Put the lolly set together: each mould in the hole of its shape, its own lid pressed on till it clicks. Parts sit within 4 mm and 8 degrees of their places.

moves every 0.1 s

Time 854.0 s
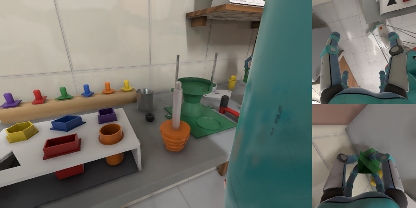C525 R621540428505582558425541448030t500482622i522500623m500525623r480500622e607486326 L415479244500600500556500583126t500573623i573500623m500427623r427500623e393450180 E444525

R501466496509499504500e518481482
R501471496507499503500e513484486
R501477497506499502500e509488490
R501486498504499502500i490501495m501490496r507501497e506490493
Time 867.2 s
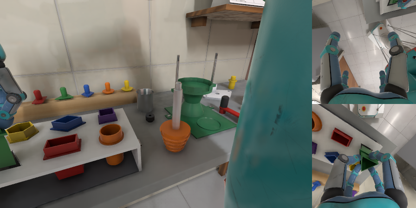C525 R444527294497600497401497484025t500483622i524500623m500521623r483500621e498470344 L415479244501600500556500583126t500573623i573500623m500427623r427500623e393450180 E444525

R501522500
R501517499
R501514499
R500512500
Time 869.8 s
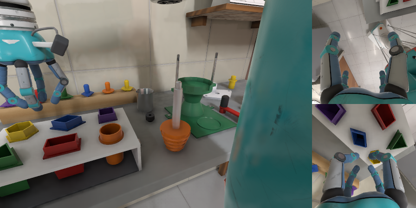C525 R443530321498600498412497452034t500476622i524500622m500523622r476500622e510470351 L415479244501600500556500583126t500573623i573500623m500427623r427500623e393450180 E444525

R498497555502483500500t500506498i492500497m500492497r508500497
R499498555501483500500t500499501i501500501m500502501r499500501
R499498554501483500500e506499503
R498499553502482500500i505500502e503499501
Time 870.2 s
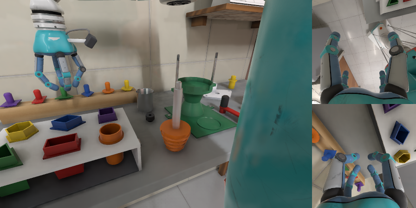C525 R442529345499600498427498432032t500476623i522500622m500522623r477500622e515470354 L415479244500600500556500583126t500573623i573500623m500427623r427500623e393450180 E444525

R498500554502482500500e497500499
R498501550501483500500
R499501543501485500500
R500503532501487500500
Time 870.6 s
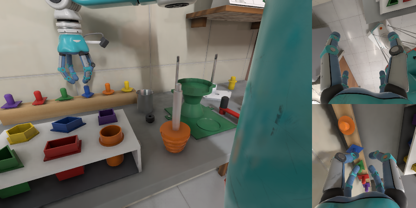C525 R442531366500600499446499416036t500475624i524500623m500525623r475500623e513472353 L415480244500600500556500583126t500573623i573500623m500427623r427500623e393450180 E444525

R500502521501490500500
R500501511501494500500
hold
hold
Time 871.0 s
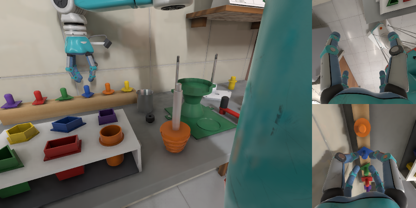C525 R442532372500600500454500411036t500475624i524500623m500525623r475500623e511473352 L415480244501600500556500583126t500573623i573500623m500427623r427500623e393450180 E444525

hold
R501499500
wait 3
R500506499
R499514498
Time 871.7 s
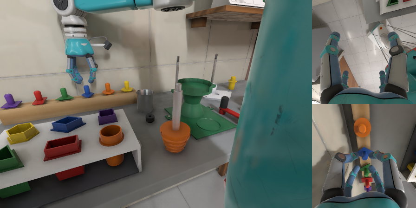C525 R442534372500600500454500411036t500475624i524500623m500525623r475500623e511474352 L415480244500600500556500583126t500573623i573500623m500427623r427500623e393450180 E444525

R499519498
R500519498
R501516499
R501511500
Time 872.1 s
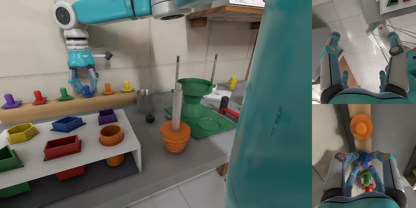C525 R441542372500600500454500411036t500475624i524500623m500525623r475500623e510478351 L415480244501600500556500583126t500573623i573500623m500427623r427500623e393450180 E444525

R501505499
R500500499
hold
Rt500505500i496500500m500495500r504500500
Rt500506500i495500500r505500500
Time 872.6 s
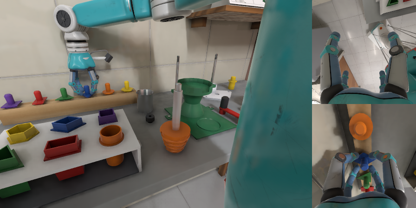C525 R441543372500600500454500411036t500475624i524500623m500525623r475500623e510479351 L415480244501600500556500583126t500573623i573500623m500427623r427500623e393450180 E444525

Rt500506500i495500500m500494500r505500500
Rt500506500i495500500m500494500r505500500
Rt500506500i495500500m500494500r505500500
Rt500506500i495500500m500494500r506500500
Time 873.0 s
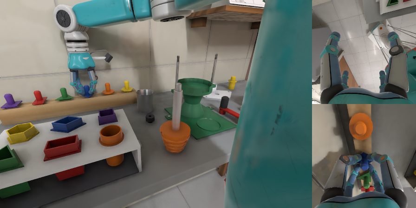C525 R441543372500600500454500411019t500484624i518500623m500517624r482500623e510479351 L415480244501600500556500583126t500573623i573500623m500427623r427500623e393450180 E444525

Rt500506500i495500500m500494500r506500500
Rt500506500i495500500m500494500r506500500
Rt500501499i494500500m500499499r506500500
Rt500502498i498500499m500496498r503500499
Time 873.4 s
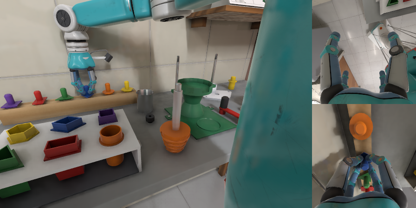C525 R441543372500600500454500411013t500488625i514500624m500514625r487500624e510479351 L415480244501600500556500583126t500573623i573500623m500427623r427500623e393450180 E444525

Rt500513493i484500491m500482490r515500491
Rt500523486i472500480m500469479r528500480
R501497500t500528480i465500470m500463469r534500470
R501488499i466500471r534500471
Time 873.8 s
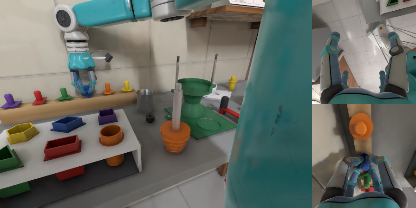C525 R441543372500600500454500411010t500490623i512500623m500513624r489500623e510479351 L415480244501600500556500583126t500573623i573500623m500427623r427500623e393450180 E444525

R501478499t500526481i466500472r533500472
R501472499
R501470500
R500471500
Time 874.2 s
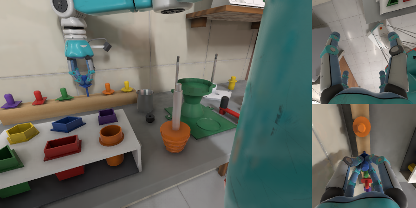C525 R441533372500600500454500411009t500490623i512500623m500513623r489500623e511474352 L415480244501600500556500583126t500573623i573500623m500427623r427500623e393450180 E444525

R500476499
R501486499
hold
R501498500
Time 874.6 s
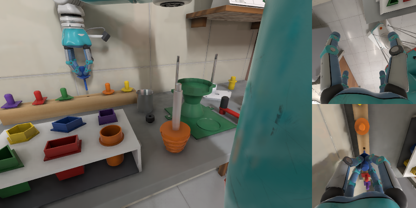C525 R441527372500600500454500411009t500490623i512500623m500513623r489500623e511471352 L415480244501600500556500583126t500573623i573500623m500427623r427500623e393450180 E444525

hold
hold
R501497497500504500500e502494500
R502495493500508500500e504493501
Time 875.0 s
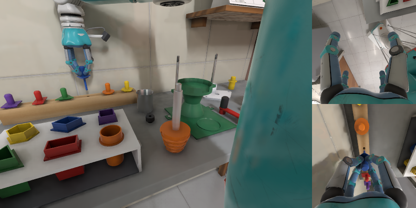C525 R441527372500600500452500412009t500490623i512500623m500513623r489500623e511470352 L415480244501600500556500583126t500573623i573500623m500427623r427500623e393450180 E444525

R504493488500513500500
R506494482500517500500
R507494478500519500500
R507492475500520500500
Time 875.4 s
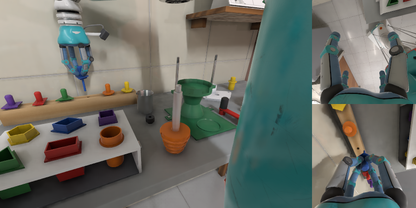C525 R443525365500600500433500426009t500490623i512500623m500513623r489500623e515469353 L415480244501600500556500583126t500573623i573500623m500427623r427500623e393451180 E444525

R508492473499520500500
R508492472499520500500
R508493472500520500500
R507493473500520500500
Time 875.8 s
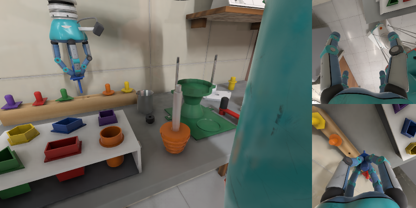C525 R446523355500600500416500445009t500490623i512500623m500513623r489500623e518467355 L415480244501600500556500583126t500573623i573500623m500427623r427500623e393451180 E444525

R507493472499520500500e504493501 Le501500500
R508493473499520500500
R508494473500520500500
R508494473500520500500
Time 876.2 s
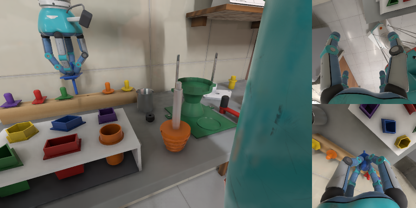C525 R449519342499600500403500476009t500490623i512500623m500513623r489500623e520464355 L415479244501600500556500583126t500573623i573500623m500427623r427500623e393449180 E444525

R508495473499520500500
R508495473499520500500
R508495472500520500500
R507495472500520500500
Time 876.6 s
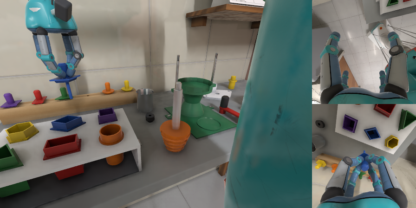C525 R452518330499600500400499505009t500490623i512500623m500513623r489500623e520462355 L415479244501600500556500583126t500573623i573500623m500427623r427500623e393449180 E444525

R507496474499519500500
R507498476499519500500e497494498
R506501481499518500500
R504504486500515500500
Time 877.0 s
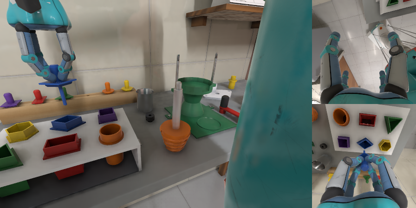C525 R454517320499600500405499532009t500490623i512500623m500513623r489500623e518460354 L415479244501600500556500583126t500573623i573500623m500427623r427500623e393449180 E444525

R503505491500511500500
R502505495500508500500
hold
hold
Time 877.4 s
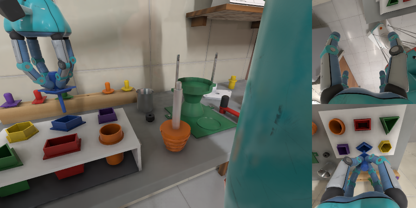C525 R455520317499600500410499544009t500490623i512500623m500513623r489500623e517461354 L415479244501600500556500583126t500573623i573500623m500427623r427500623e393449180 E444525

hold
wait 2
R501508499500501501500
R501518499
R501523499
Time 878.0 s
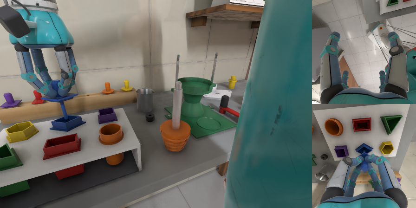C525 R455525317499600500411499545009t500490623i512500623m500513623r489500623e517463354 L415479244501600500556500583126t500573623i573500623m500427623r427500623e393449180 E444525

R501524499
R501520499
R501515499
R500510499500501500500
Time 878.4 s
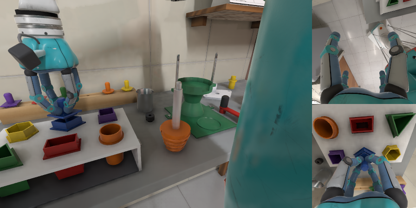C525 R455533317499600500411499545009t500490623i512500623m500513623r489500623e517468354 L415479244501600500556500583126t500573623i573500623m500427623r427500623e393449180 E444525

R500507500
R501506500
R501505500
R501502499
